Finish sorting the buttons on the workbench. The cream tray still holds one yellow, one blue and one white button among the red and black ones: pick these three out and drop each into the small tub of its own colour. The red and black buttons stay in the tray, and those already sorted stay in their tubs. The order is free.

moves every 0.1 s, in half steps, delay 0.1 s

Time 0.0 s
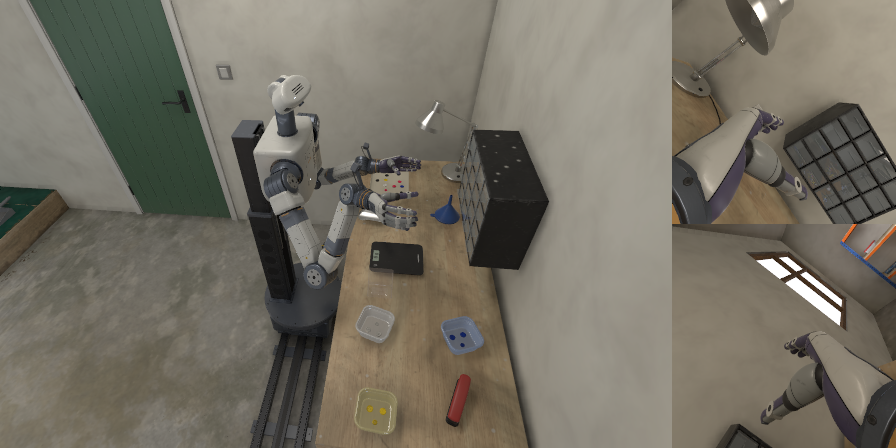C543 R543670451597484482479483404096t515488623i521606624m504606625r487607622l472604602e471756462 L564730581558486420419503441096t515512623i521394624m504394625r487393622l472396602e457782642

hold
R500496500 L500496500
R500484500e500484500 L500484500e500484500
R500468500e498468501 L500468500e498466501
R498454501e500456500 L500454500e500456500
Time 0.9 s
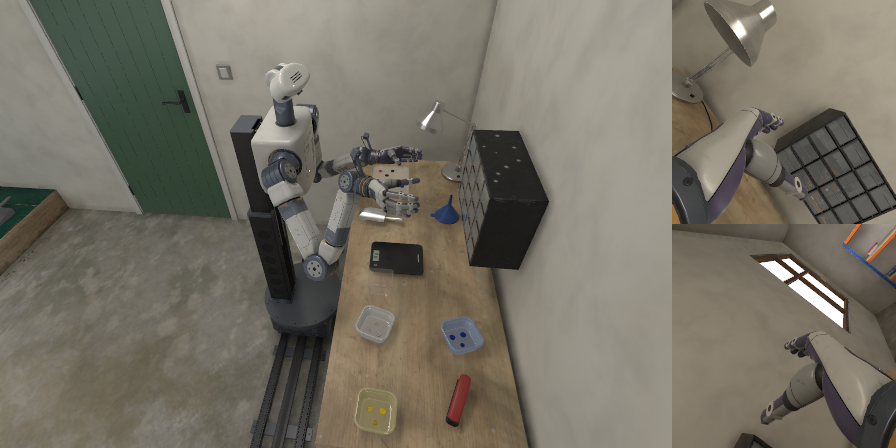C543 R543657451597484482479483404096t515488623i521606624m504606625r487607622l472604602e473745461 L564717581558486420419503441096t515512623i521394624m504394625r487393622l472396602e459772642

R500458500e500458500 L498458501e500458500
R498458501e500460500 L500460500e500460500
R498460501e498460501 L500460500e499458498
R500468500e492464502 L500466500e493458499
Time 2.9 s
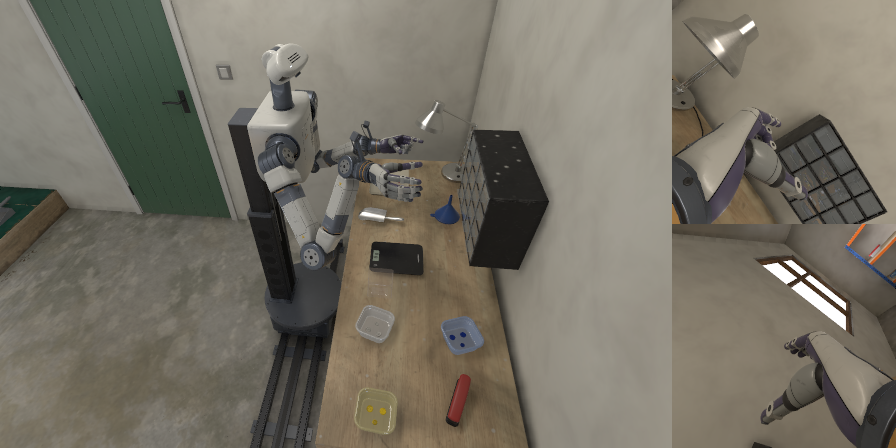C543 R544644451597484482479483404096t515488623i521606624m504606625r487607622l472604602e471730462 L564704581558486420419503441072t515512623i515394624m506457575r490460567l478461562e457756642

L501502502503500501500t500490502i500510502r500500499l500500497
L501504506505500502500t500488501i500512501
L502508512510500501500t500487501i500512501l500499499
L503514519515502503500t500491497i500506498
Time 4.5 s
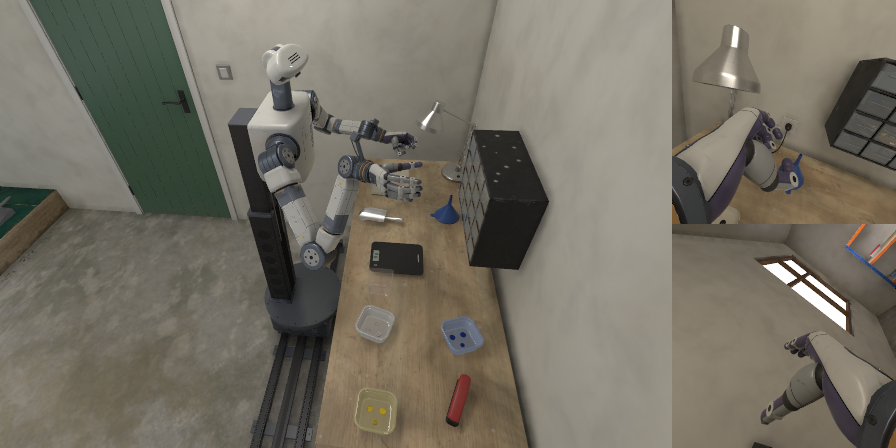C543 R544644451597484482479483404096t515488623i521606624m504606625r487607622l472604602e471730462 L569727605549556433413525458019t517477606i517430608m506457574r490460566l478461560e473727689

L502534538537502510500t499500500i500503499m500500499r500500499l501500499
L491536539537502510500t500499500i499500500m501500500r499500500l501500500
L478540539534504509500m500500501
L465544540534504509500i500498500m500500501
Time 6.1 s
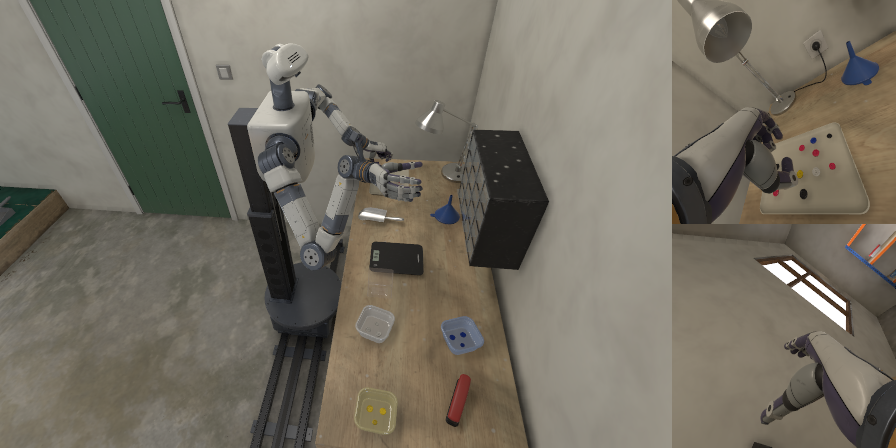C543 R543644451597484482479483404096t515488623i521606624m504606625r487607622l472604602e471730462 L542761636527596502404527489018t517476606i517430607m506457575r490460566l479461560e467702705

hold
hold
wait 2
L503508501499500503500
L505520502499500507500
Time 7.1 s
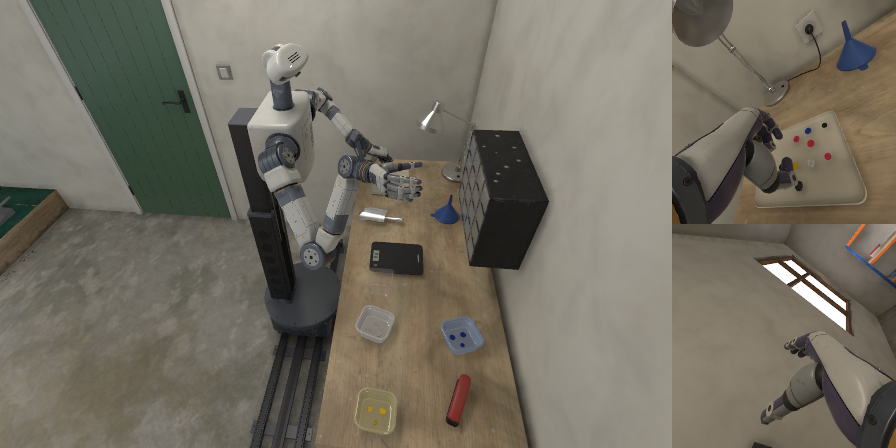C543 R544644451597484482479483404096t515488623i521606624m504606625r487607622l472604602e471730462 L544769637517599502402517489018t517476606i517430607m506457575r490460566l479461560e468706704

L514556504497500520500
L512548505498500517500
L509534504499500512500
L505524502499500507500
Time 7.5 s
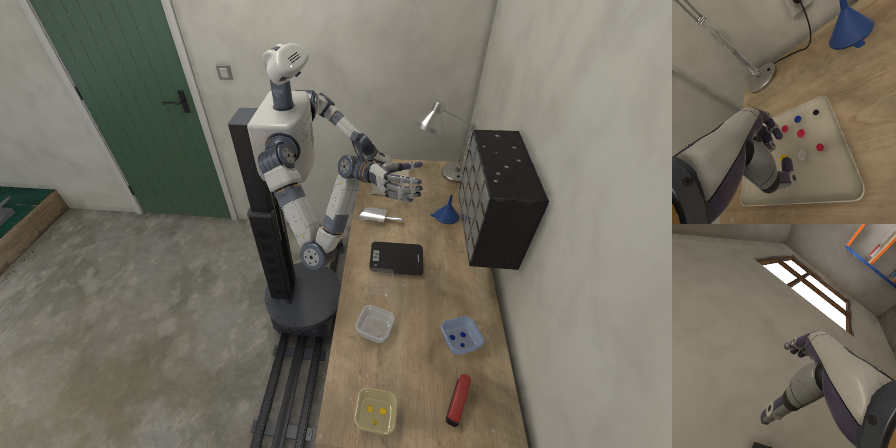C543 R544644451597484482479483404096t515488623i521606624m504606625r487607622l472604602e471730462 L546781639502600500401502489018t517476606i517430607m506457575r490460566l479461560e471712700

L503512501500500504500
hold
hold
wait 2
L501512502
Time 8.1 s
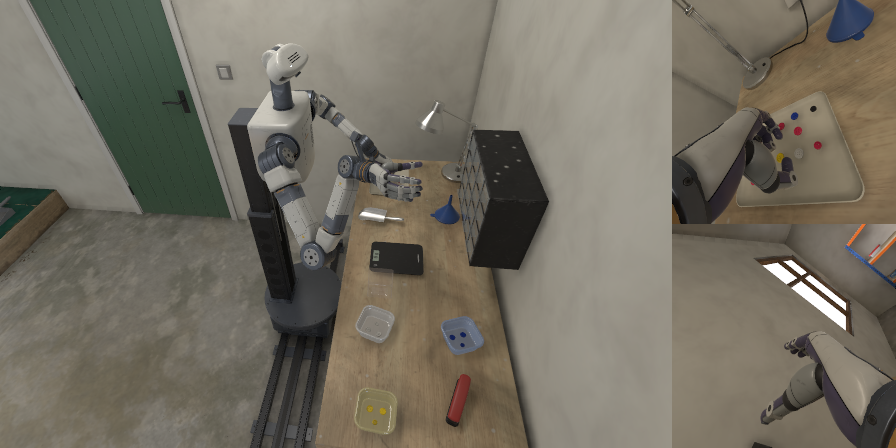C543 R543644451597484482479483404096t515488623i521606624m504606625r487607622l472604602e471730462 L546783639500600500401500489018t517476606i517430607m506457575r490460566l479461560e471713699

L502526504
L502540504
L502548504499500498500
L501546502e499518489
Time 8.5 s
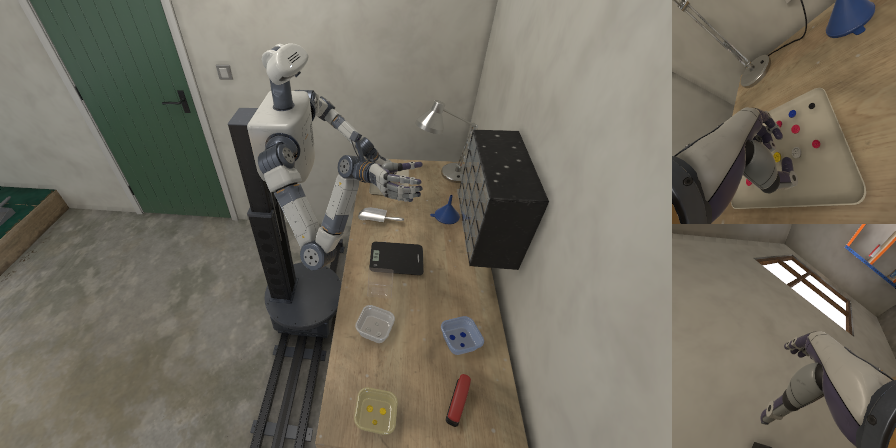C543 R543644451597484482479483404096t515488623i521606624m504606625r487607622l472604602e471730462 L547789639500600500401500489018t517476606i517430607m506457575r490460566l479461560e470717697

L500536500e500514491
L502526499
L500522500
L500512500
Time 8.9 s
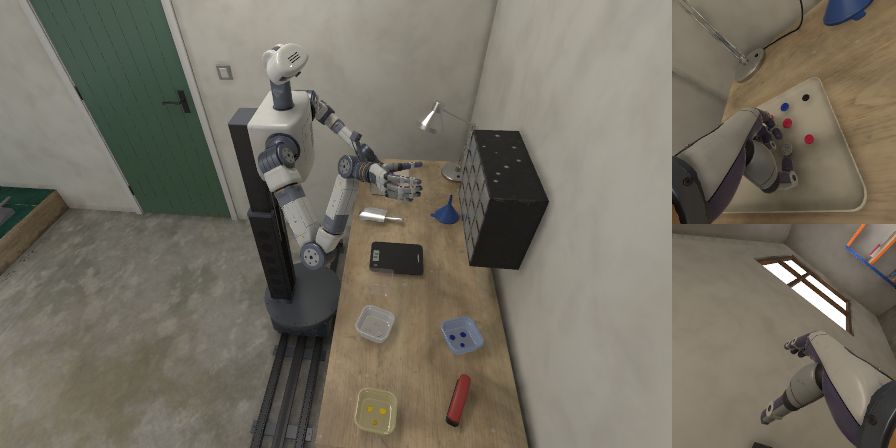C543 R544644451597484482479483404096t515488623i521606624m504606625r487607622l472604602e471730462 L547796639500600500401500489018t517476606i517430607m506457575r490460566l479461560e470719696

hold
hold
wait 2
L500504500
L500508500
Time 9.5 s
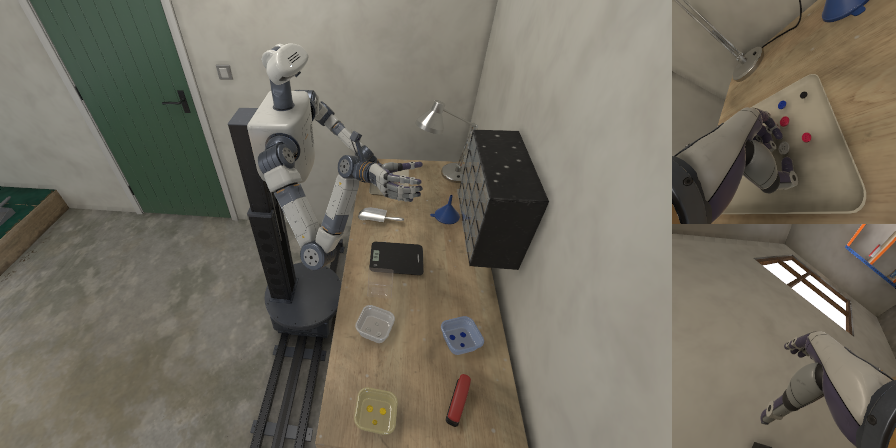C543 R543644451597484482479483404096t515488623i521606624m504606625r487607622l472604602e471730462 L547798639501600500401500489018t517476606i517430607m506457575r490460566l479461560e470720695

hold
hold
hold
Lt501495501i500504501
hold
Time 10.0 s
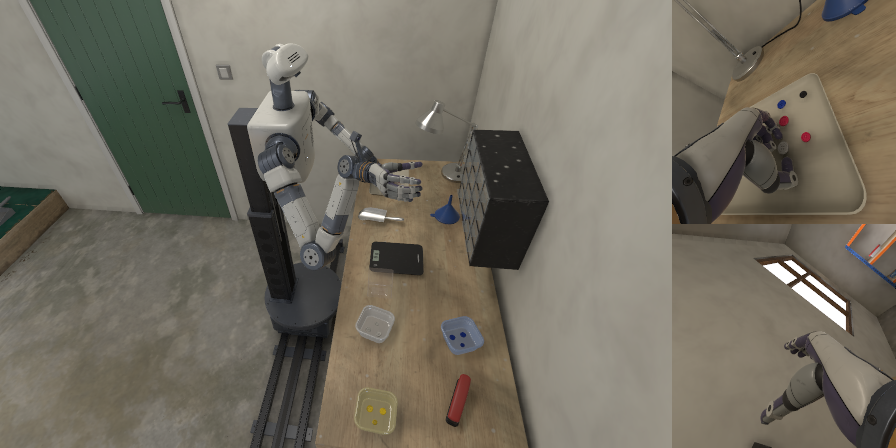C543 R543644451597484482479483404096t515488623i521606624m504606625r487607622l472604602e471730462 L547798639501600500401501489018t517476606i517430607m506457575r490460566l479461560e470721695

Li500504501
Lt500498500i500505500
Li501505500
Lt500498500i501505500
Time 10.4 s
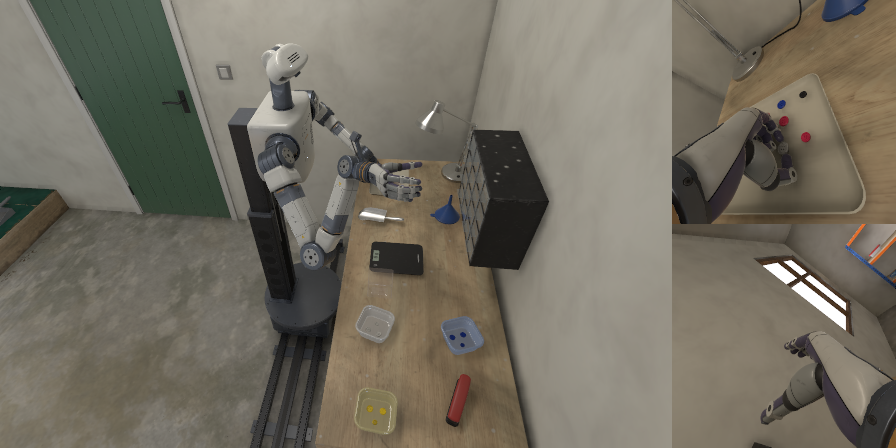C543 R543644451597484482479483404096t515488623i521606624m504606625r487607622l472604602e471730462 L547798639501600500401501489010t517471606i518437607m506457575r490460566l479461560e470721695

Lt500497500i500504500
Lt500497500i500504500
Lt500500499i500501500
Lt501498499i501503499m500500498r500500498l500500498
Lt501497498i501503498m500500497r500500497l500500497
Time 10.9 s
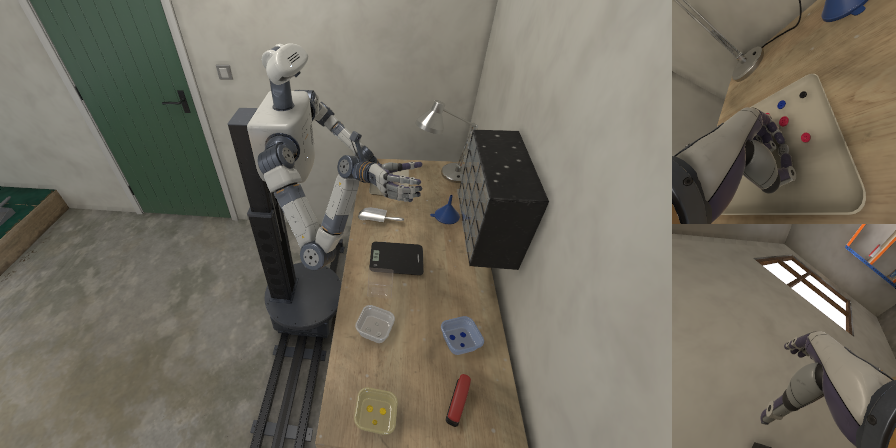C543 R543644451597484482479483404096t515488623i521606624m504606625r487607622l472604602e471730462 L547798639501600500401501489008t517470606i518439607m506457574r491460566l479461559e470721695

L498496501t500496499i500504499m500500497
L498488501m500500497r500500497l501500497
L501482502m500500497r500500497
L500480500m500500497l501499498
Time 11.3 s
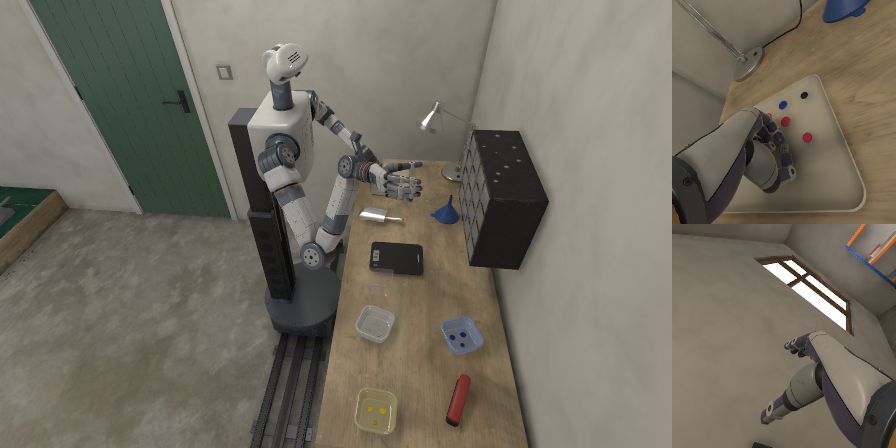C543 R544644451597484482479483404096t515488623i521606624m504606625r487607622l472604602e471730462 L547797639501600500401501489007t518469607i518438608m506457571r491460562l479461556e469720695

L501470497i501505497m500500497r499500497l500500498
L503460496
L503446489500502496500m500500497r500499498l500499498
L505436479499506489500
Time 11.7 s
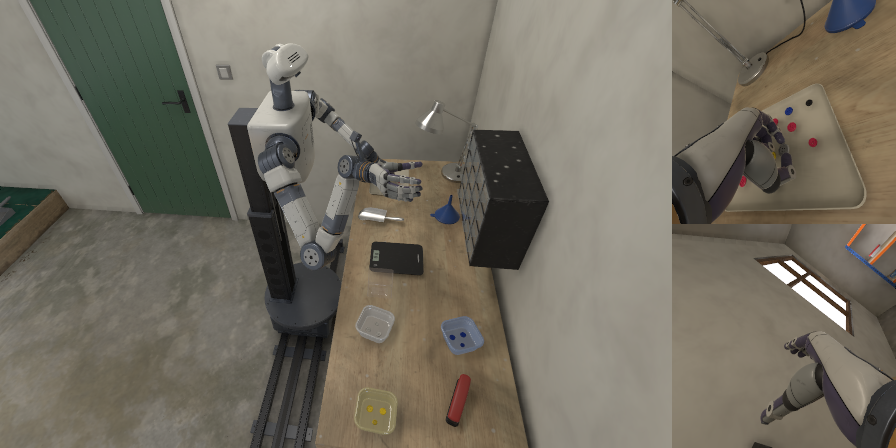C543 R544644451597484482479483404096t515488623i521606624m504606625r487607622l472604602e471730462 L547788638502600500401502489007t518470607i518439608m506456567r490460559l479460553e470716698

L509432461499510482500
L512430446498514476500m500499499r499499499l500499499
L515428440497516470500e505510493
L516432437499516469500e506516490
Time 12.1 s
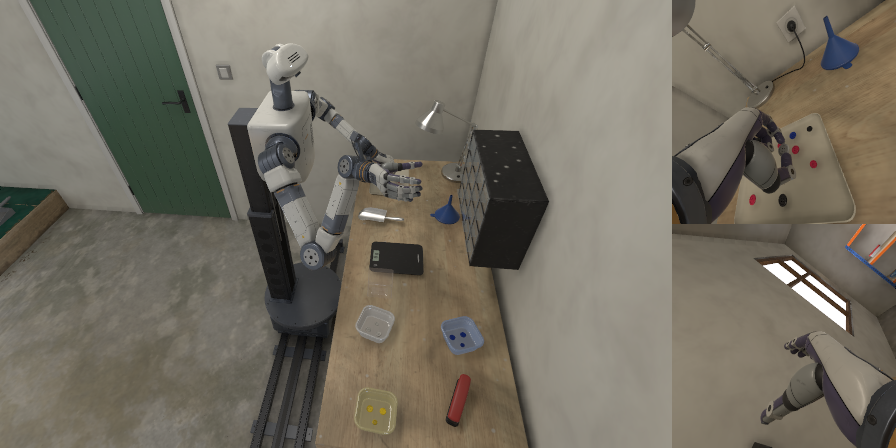C543 R543644451597484482479483404096t515488623i521606624m504606625r487607622l472604602e471730462 L550774630516599498401516497007t518470607i518439608m506456565r490459558l479459552e471716698

L516434437499516469500
L516434437497518470500
L513436441498516471500
L513440445497514474500
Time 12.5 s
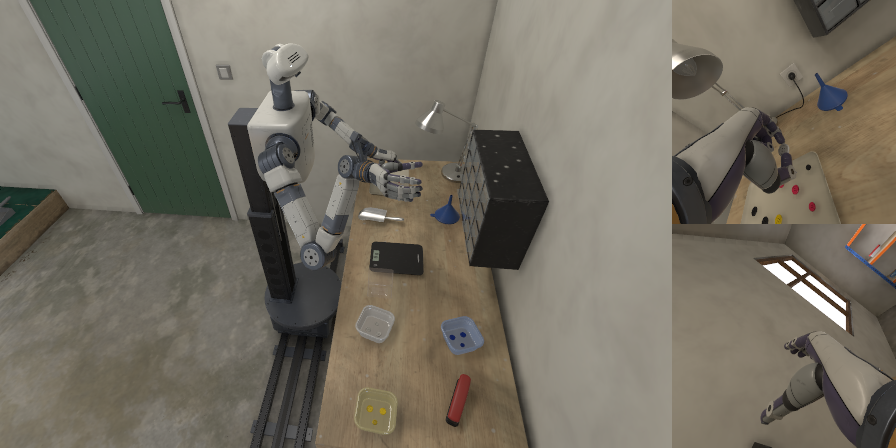C543 R544644451597484482479483404096t515488623i521606624m504606625r487607622l472604602e471730462 L554760616537593494408538509007t518470607i518439608m506456565r490459558l479459552e472720695

L512450455498512476500
L510462463498510480500
L508472473500508487500
L506480481500506491500
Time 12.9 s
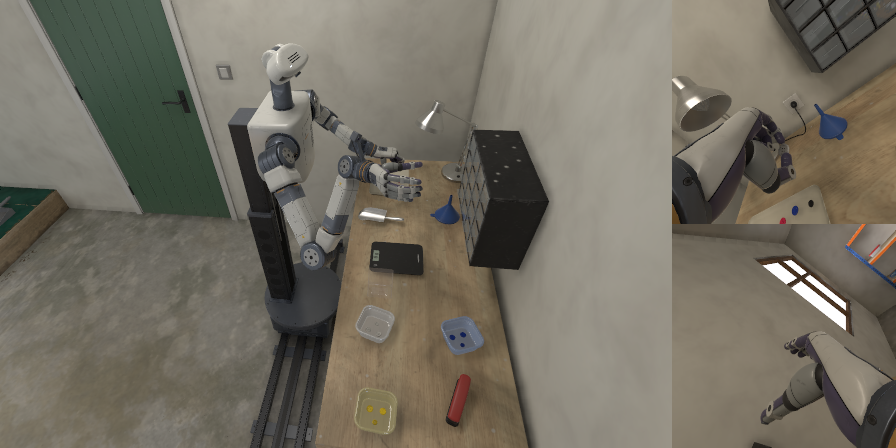C543 R543644451597484482479483404096t515488623i521606624m504606625r487607622l472604602e471730462 L557749606552585490417553516007t518470607i518439608m506456565r490459558l479459552e474725690

L502490492499504494500
hold
hold
L500500500
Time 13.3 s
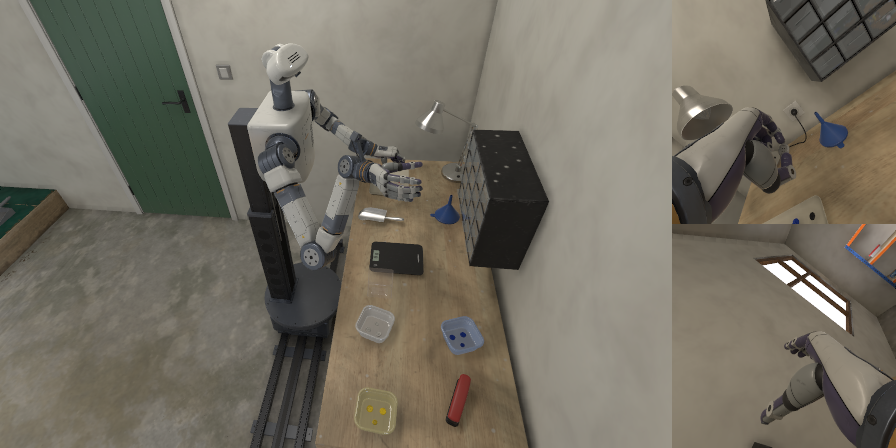C543 R543644451597484482479483404096t515488623i521606624m504606625r487607622l472604602e471730462 L558747605554583488418555517007t518470607i518439608m506456565r490459558l479459552e474726690

hold
B500495495
B500486487
B500476477
B501466468
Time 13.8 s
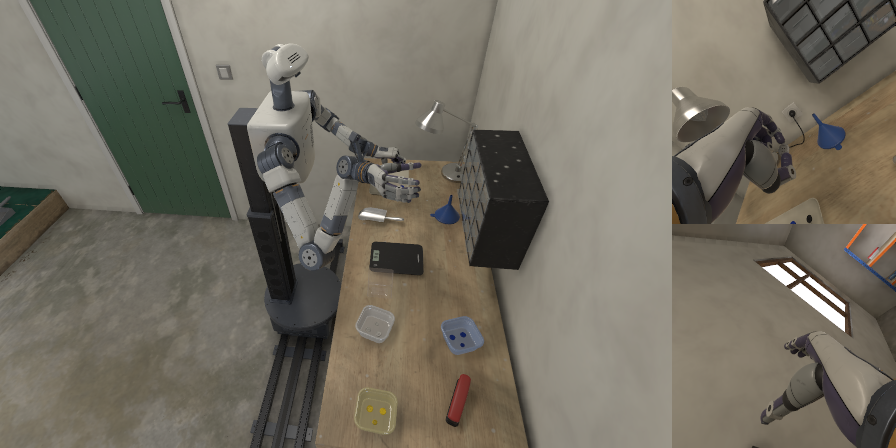C543 R541644448597484480478483404096t515488623i521606624m504606625r487607622l472604602e469730459 L558747601554583487419555519007t518470607i518439608m506456565r490459558l479459552e476726687

B502457460
B503449453
B506443447
B509438442
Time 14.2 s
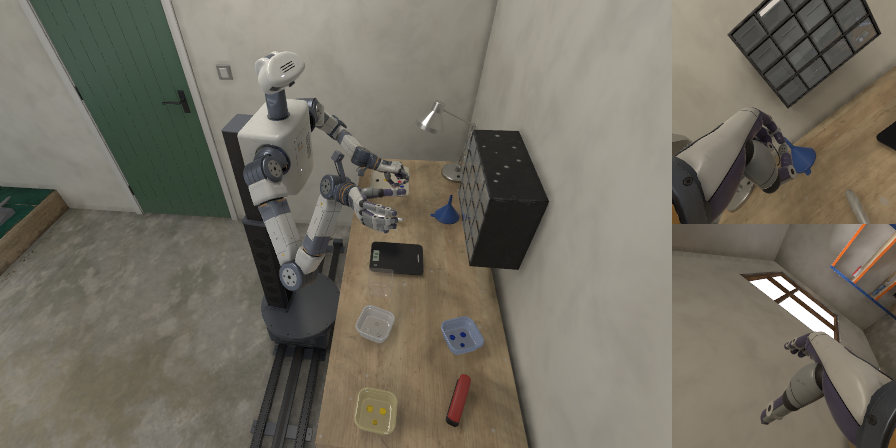C543 R524644417594485469467483407096t515488623i521606624m504606625r487607622l472604602e453730438 L558747568552584481421555528007t518470607i518439608m506456565r490459558l479459552e486726663

B511435440
B515434439
B518434438
B520437438
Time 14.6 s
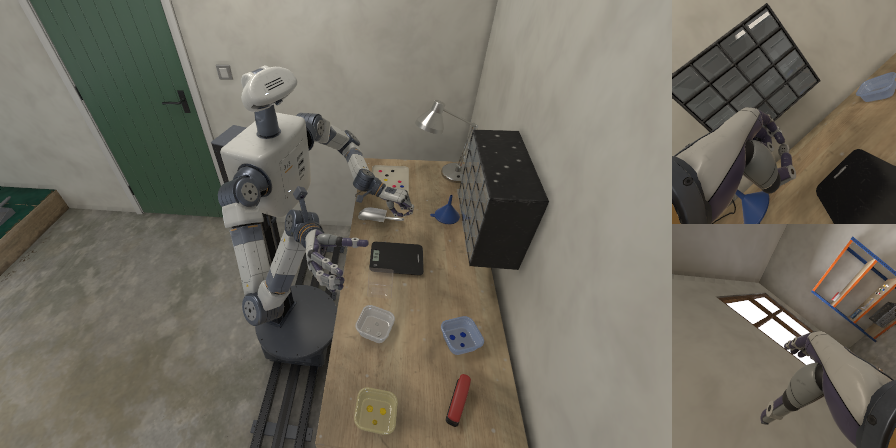C543 R489644369586484451449483416096t515488623i521606624m504606625r487607622l472604602e421730399 L553747510547583471429555543007t518470607i518439608m506456565r490459558l479459552e504726612

B522442442
B523448447
B522455453
B520462460
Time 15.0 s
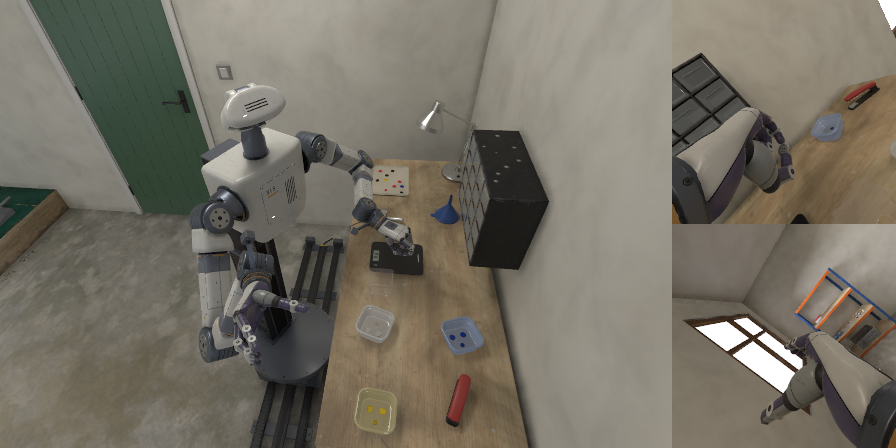C543 R462645336577485439437484424096t515488623i521606624m504606625r487607622l472604602e403730381 L546747466542584465436555554007t518470607i518439608m506456565r490459558l479459552e513726580

Lt499497498i501505498r500499499 B518470468
L500500504 B513479476
B508487485
hold
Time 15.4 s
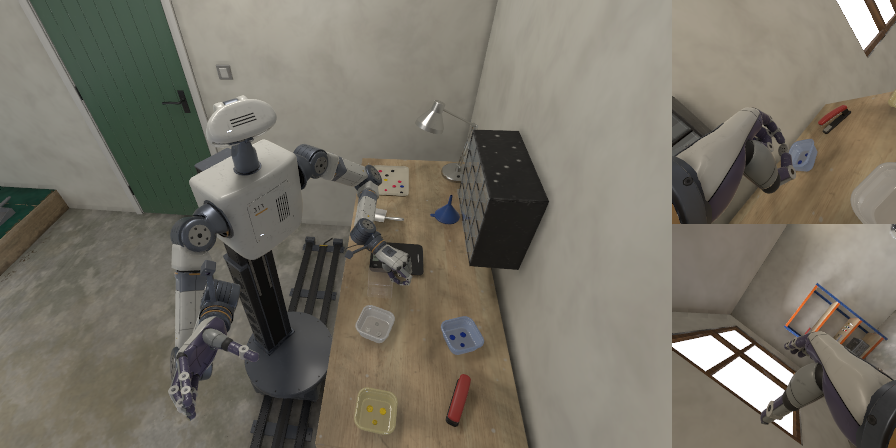C543 R442645316570485431429484432096t515488623i521606624m504606625r487607622l472604602e388730366 L540747436538584461442555560007t517469607i518439608m506456565r490458557l479459552e519726553

hold
hold
hold
hold
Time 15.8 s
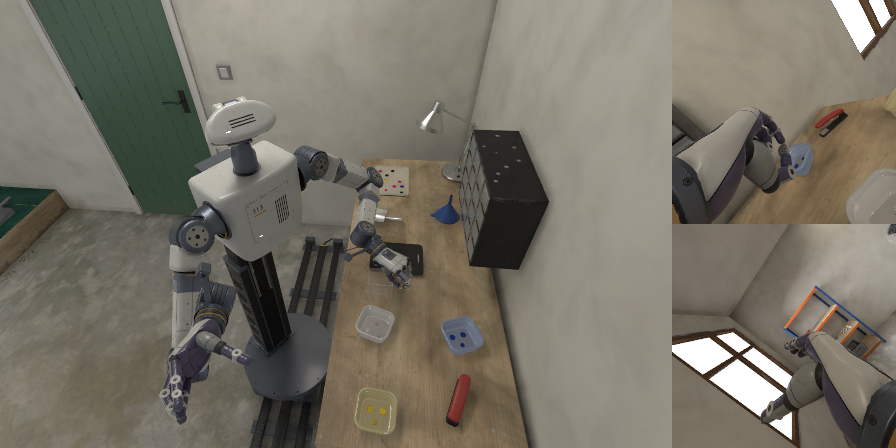C543 R441644317570484430429483432096t515488623i521606624m504606625r487607622l472604602e388730366 L540747436538583460442555560007t517469607i518438608m506456565r490458557l479459552e519726553

L498502496
L489508497500498500500
L478516498500496500500
L461528496500494500500
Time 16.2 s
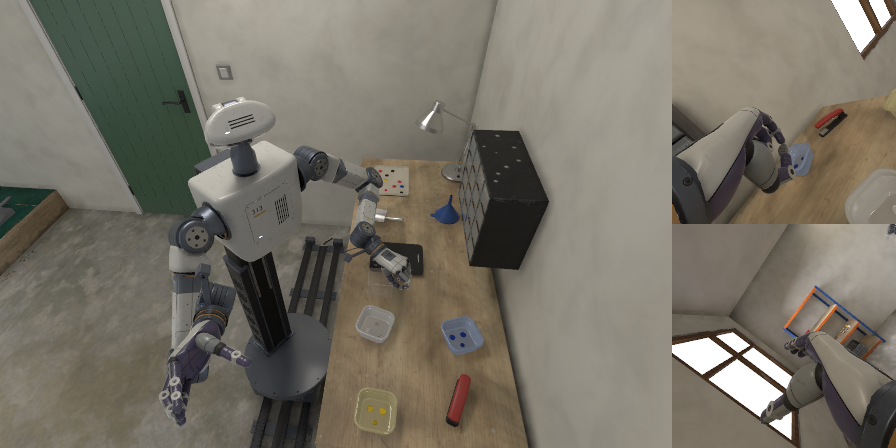C543 R441644316570484430429484432096t515488623i521606624m504606625r487607622l472604602e388730366 L539748435538584460442555560007t517469607i518438608m506456565r490458557l479459552e518727552

L448538492501492502500
L433548489503490501500
L425554488503488501500
L430552488503490501500e435550472
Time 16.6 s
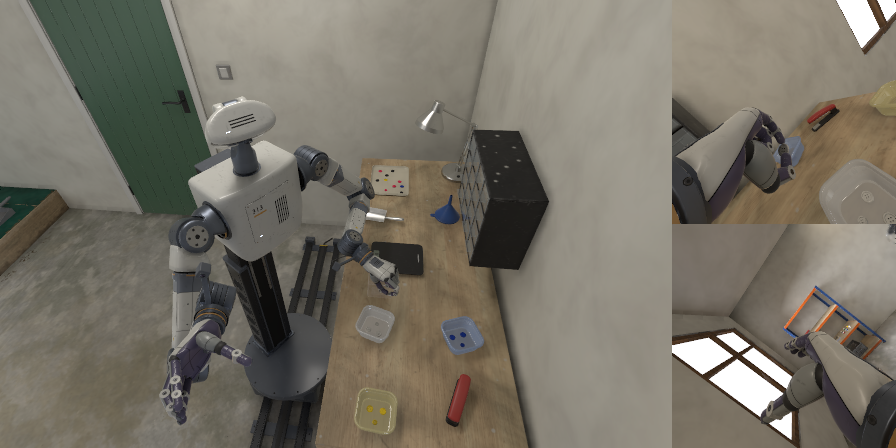C543 R441644316570484430428483432096t515488623i521606624m504606625r487607622l472604602e388730366 L528756434539584463438554557007t517469607i518438608m506456565r490458557l479459552e508737548

L441544491501492502500e448536476
L456532494501492502500e459526483
L473522496
L485512497
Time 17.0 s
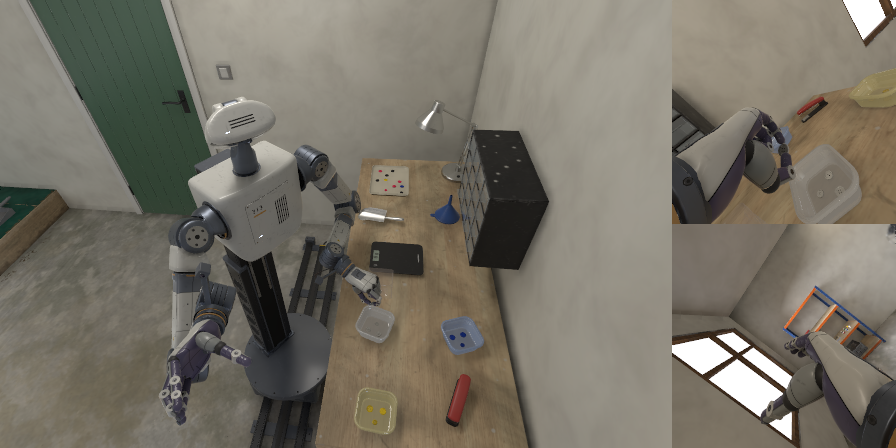C543 R441644316570484430428483432096t515488623i521606624m504606625r487607622l472604602e388730366 L515766432541585467434553553007t517469607i518438608m506456565r490458557l479459552e495746543

hold
hold
hold
hold
hold
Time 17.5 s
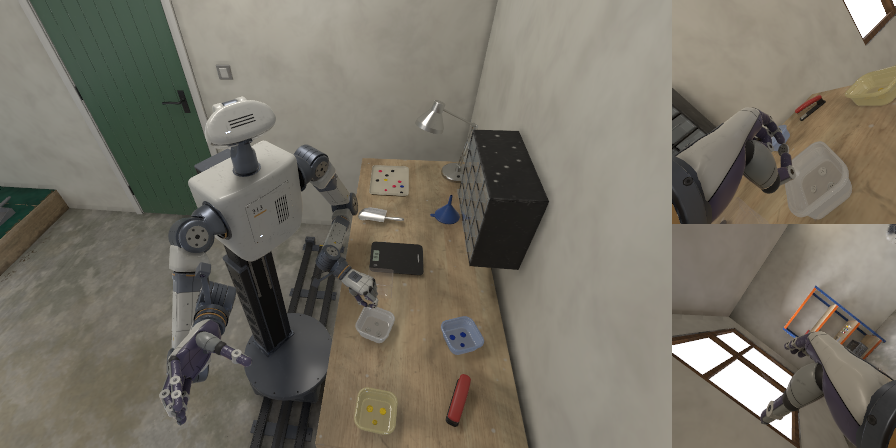C543 R441644316570484430429483432096t515488623i521606624m504606625r487607622l472604602e388730366 L514767432541585467434553553007t517469607i518438608m506456565r490458557l479459552e494747542

L503500501
hold
L501500502
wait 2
L504508498
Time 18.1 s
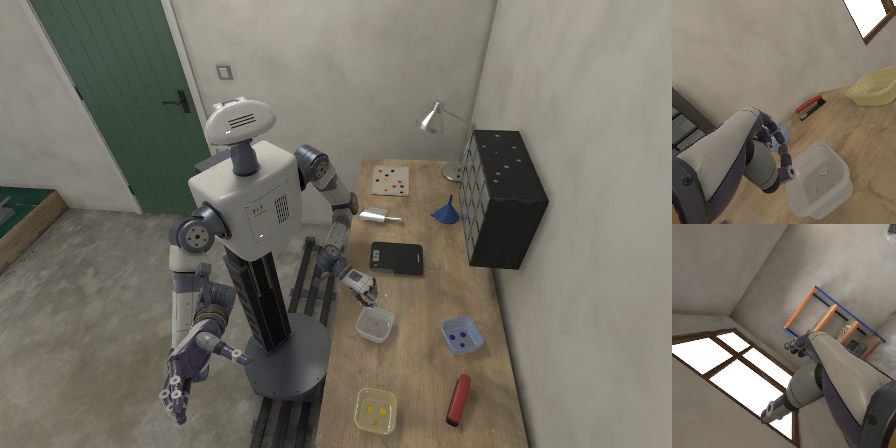C543 R441644316570484430429483432096t515488623i521606624m504606625r487607622l472604602e388730366 L514767432541585467434553553007t517469607i518438608m506456565r490458557l479459552e495746543

L509520495501498502500
L516534491502498504500
L518544488502498504500
L520548487504500503500
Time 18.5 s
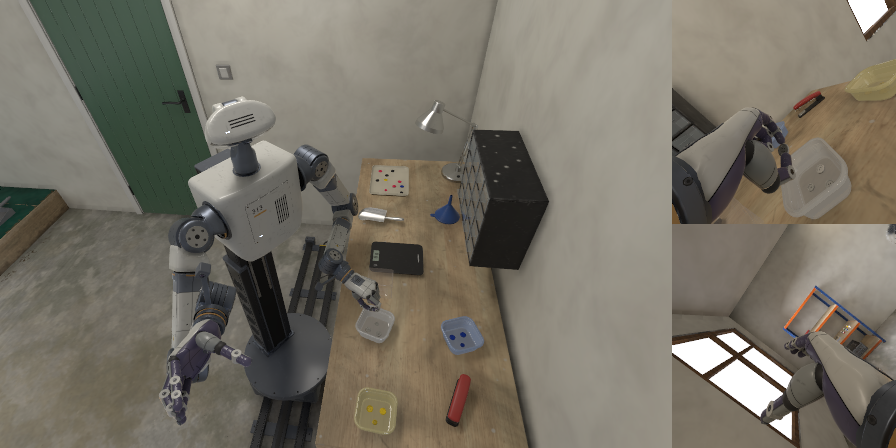C543 R441644316570484430429483432096t515488623i521606624m504606625r487607622l472604602e388730366 L516772431540586468432551553007t517469607i518438608m506456565r490458557l479459552e495747542

L518548488502500504500
L514544492502500504500e506502490
L511540494e506502490
L509532495
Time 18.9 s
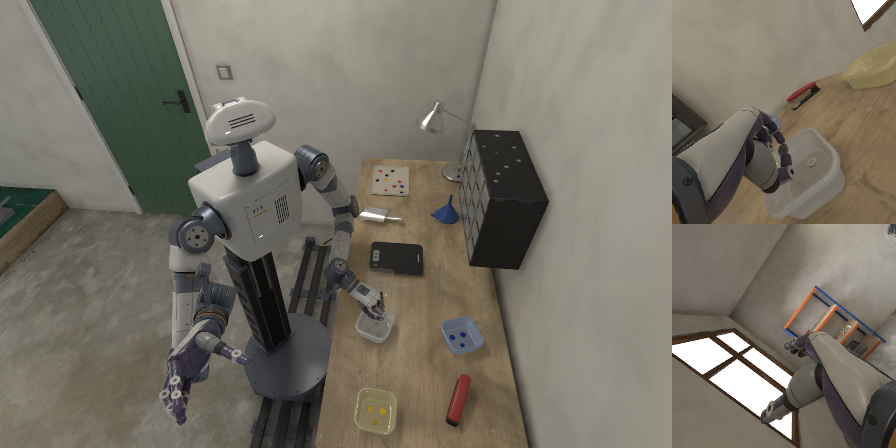C543 R441644316570484430428483432096t515488623i521606624m504606625r487607622l472604602e388730366 L520782428538587470431549554007t517469607i518438608m506456565r490458557l479459552e495748540

L504524495t500498499i501504498
L503514496t500499499i500501499
Lt500501500i500499500
Lt500504501i500497500
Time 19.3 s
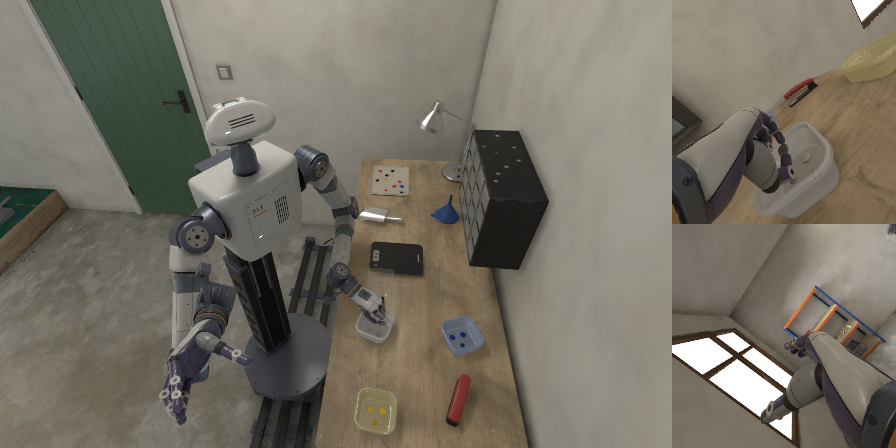C543 R441644316570484430428483432096t515488623i521606624m504606625r487607622l472604602e388730366 L521787427538587470431549554007t517469607i518438608m506456565r490458557l479459552e495748538

Lt499506501i499495500
Lt500506500i499492500m500501504r500501504l500500502
Lm500500506l500501503
Lt500501499m500501507
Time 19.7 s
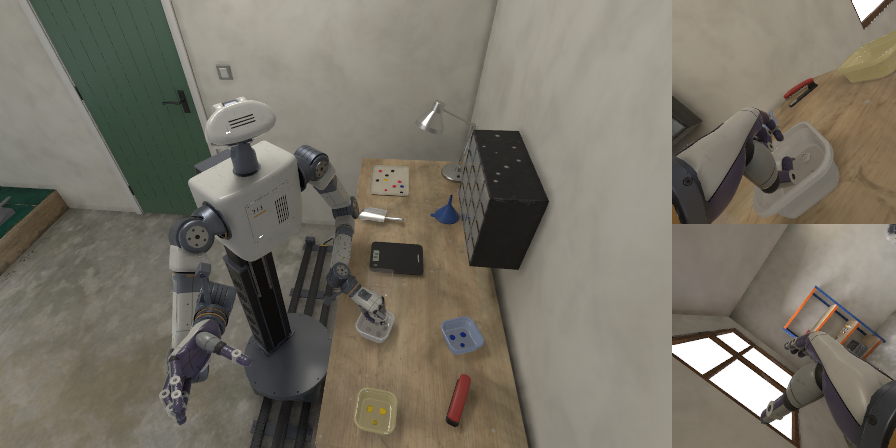C543 R441644316570484430429483432096t515488623i521606624m504606625r487607622l472604602e388730366 L521787427538587470431549554018t517476607i517431608m506456568r490459560l478459554e495748538

Lm500500505r500500502l501503504
Lm500500503r500500502l501502503
Lm500500502r500500502l501501503
Lr500500502
Lr500500502
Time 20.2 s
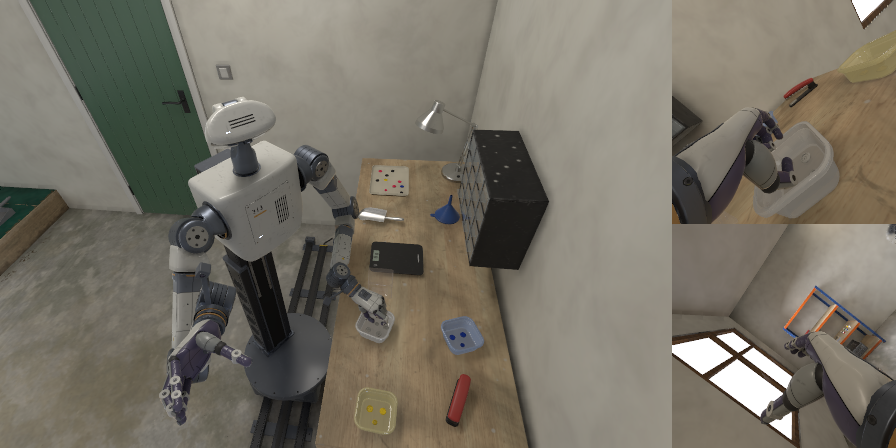C543 R441644316570484430429483432096t515488623i521606624m504606625r487607622l472604602e388730366 L521787427538587470431549554018t517476607i517429608m506457574r490459563l479461558e495748538

L500498500r500500502l500500501
L500488500l500500501
L500472500r500501501
L501454502r500501501
L505440502
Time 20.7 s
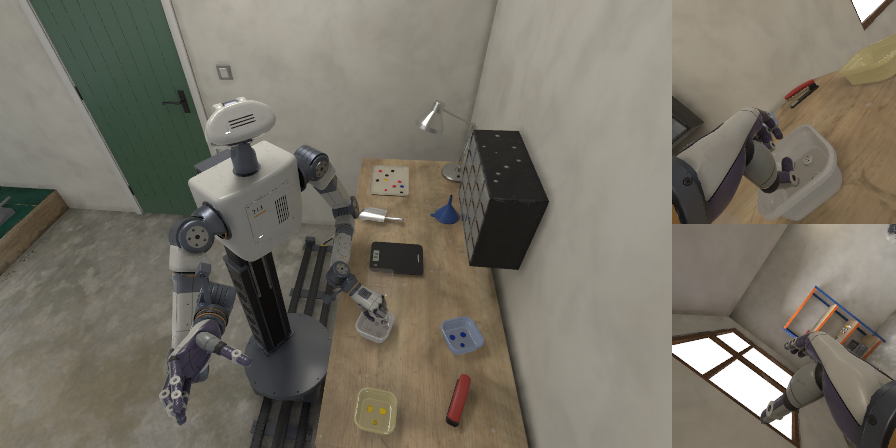C543 R441644316570484430429483432096t515488623i521606624m504606625r487607622l472604602e388730366 L521782428538587470431549554018t517476607i517429608m506457574r490459565l479461559e496748539

L519424506499506498500e538480511
L539416513499510498500e560462522
L561424524496514497500e573442542
L577438533496516497500
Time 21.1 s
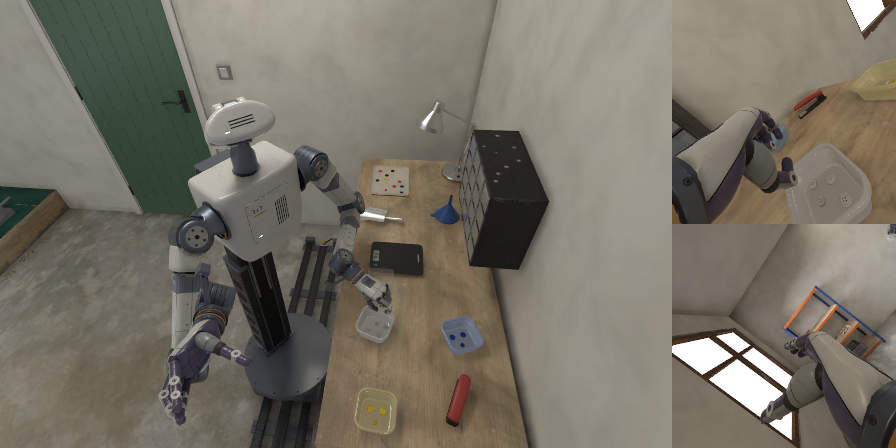C543 R441644316570484430429483432096t515488623i521606624m504606625r487607622l472604602e388730366 L526766430538587468434550557018t517476607i517429608m506457574r490460566l479461559e507740544

L584456550498508496500
L580470564499494498500
L574484574497482499500e517442557
L571494580499474498500e507448551
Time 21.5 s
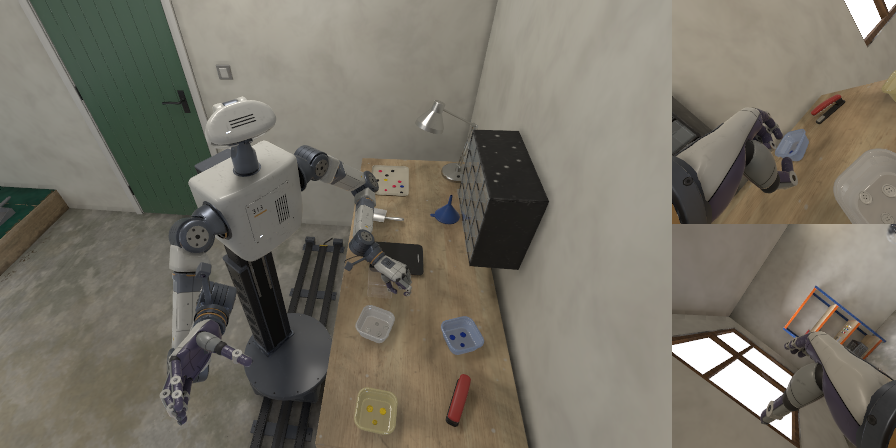C543 R441644316570484430429483432096t515488623i521606624m504606625r487607622l472604602e388730366 L542758439538586465437552558018t517476607i517429608m506457574r490460566l479461559e515728554

L567500586500470500500e502452546
L561502587500468500500e501454543
L553502594502468499500
L546500598502468499500
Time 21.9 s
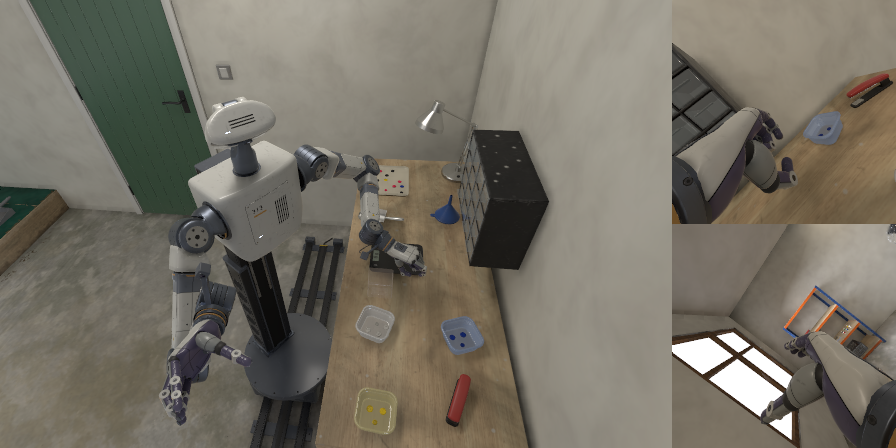C543 R441644316570484430429483432096t515488623i521606624m504606625r487607622l472604602e388730366 L556757458544585473427552544018t517476607i517429608m506457574r490460566l479461559e516717565

L541500601500468500500
L538500600500468500500e506432533
L535502602502468499500e516422525
L531502604502468499500e521414518
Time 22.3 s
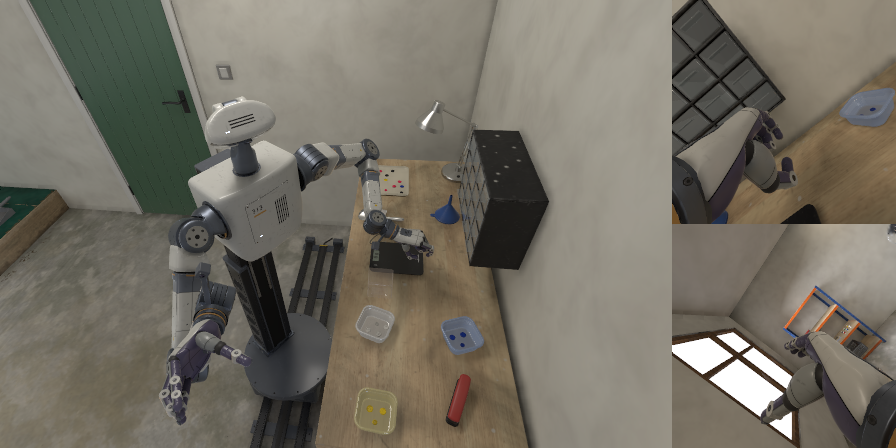C543 R441644316570484430429483432096t515488623i521606624m504606625r487607622l472604602e388730366 L565757479549585483418552526018t517476607i517429608m506457574r490460566l479461559e516703573

L521500602502470499500
L511500596503472501500
L504502596501470502500e577374440
L502502601500468500500e569386426
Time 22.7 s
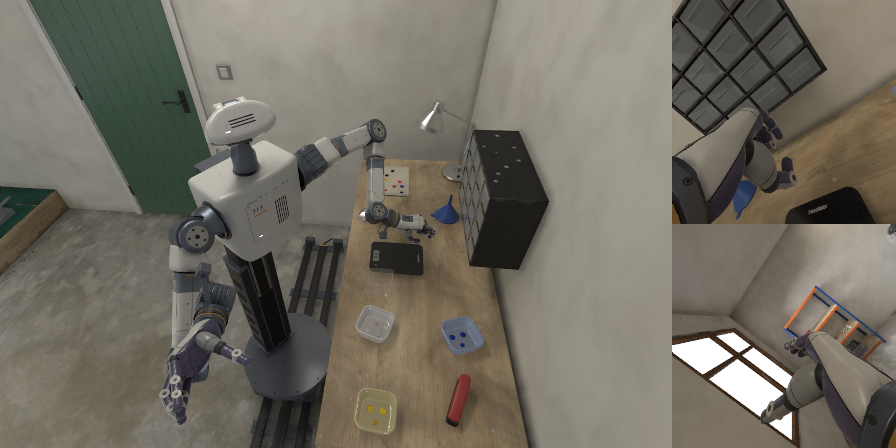C543 R441644317570484430429483432096t515488623i521606624m504606625r487607622l472604602e387730366 L570757504551586496415552506018t517476607i517429608m506457574r490460566l479461559e529673569

L503498610502468499500
L498498615504466498500
L489498615503466501500
L479500612503468501500
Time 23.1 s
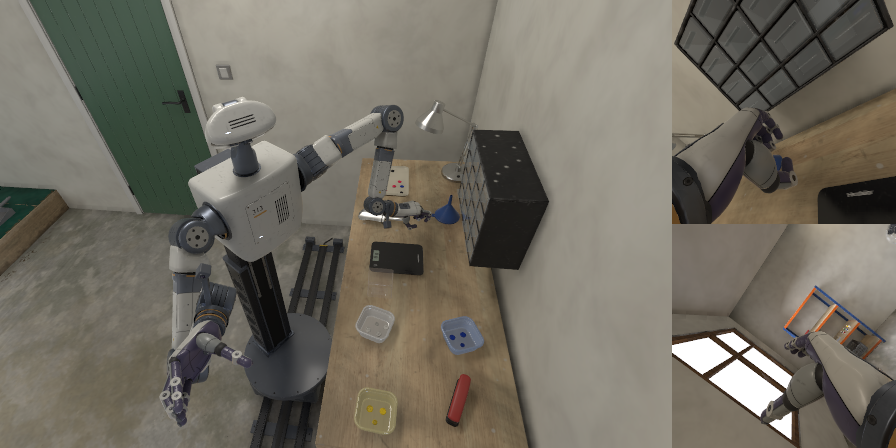C543 R441644316570484430429484432096t515488623i521606624m504606625r487607622l472604602e388730366 L570757527552585507416552486018t517476607i517429608m506457574r490460566l479461559e535659560

L473500610502468499500
L470502607502466499500e491486509
L467500607503466501500e483490518
L464500606503468501500e480490522
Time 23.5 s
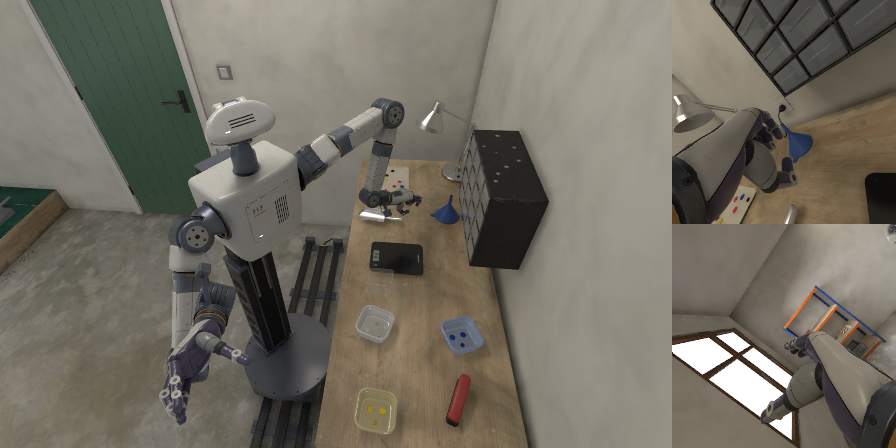C543 R441644316570484430429483432096t515488623i521606624m504606625r487607622l472604602e388730366 L565757547549585518420552470018t517476607i517429608m506457574r490460566l479461559e535655560

L467500602502472499500e473492530
L472502595502474499500e464494542
L481502590500476500500e455494547
L493502597502478499500e452492546
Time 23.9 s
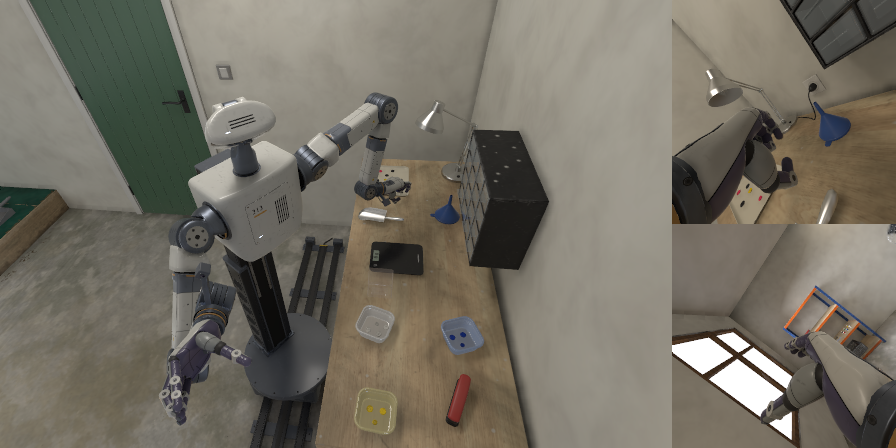C543 R441644316570484430429483432096t515488623i521606624m504606625r487607622l472604602e388730366 L557757572544585529430553452018t517476607i517429608m506457574r490460566l479461559e526653569

L507502605502480499500e454490541
L518502609502480499500e461492533
L523506606498480501500e469494523
L524518599491480509500e476496518
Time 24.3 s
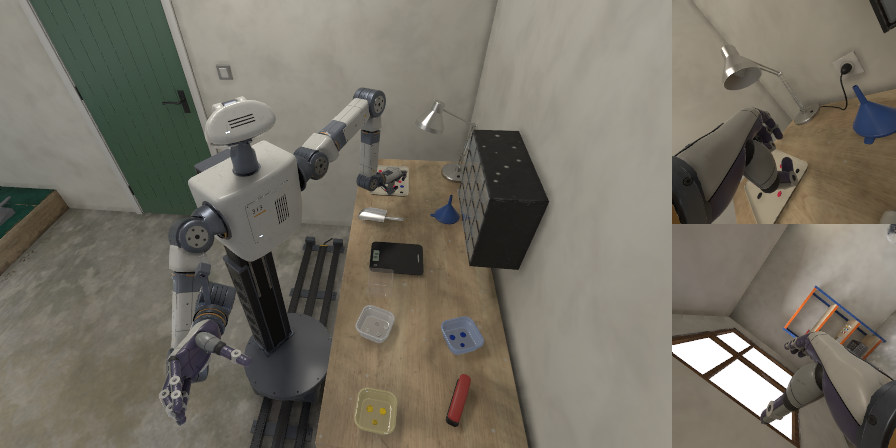C543 R441644316570484430429483432096t515488623i521606624m504606625r487607622l472604602e387730366 L559758591541584535437554444018t517476607i517429608m506457574r490460566l479461559e519651575

L524528591484478516500e483496511
L523534581478478519500e484504513
L520538571476480520500e485512515
L519540569476480520500e496520509
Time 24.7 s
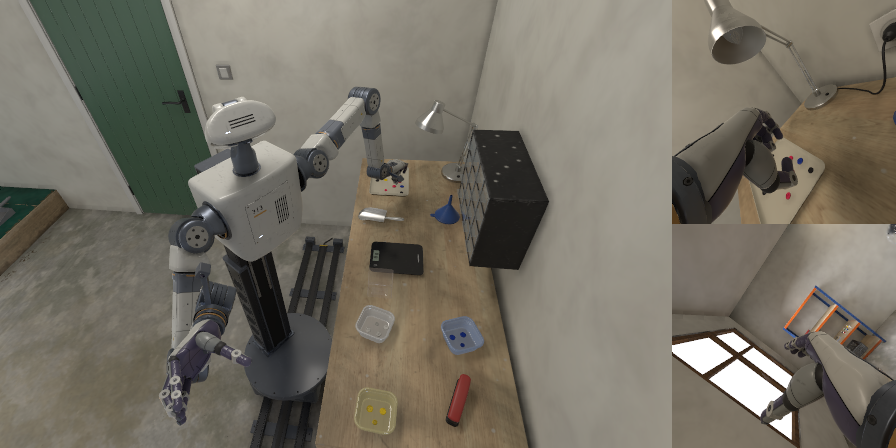C543 R441644316570484430429483432096t515488623i521606624m504606625r487607622l472604602e388730366 L563765613525592529443538427018t517476607i517429608m506457574r490460566l479461559e514652579

L519542569475480521500
L518546567475482521500
L517548561476486518500
L514550551478492514500
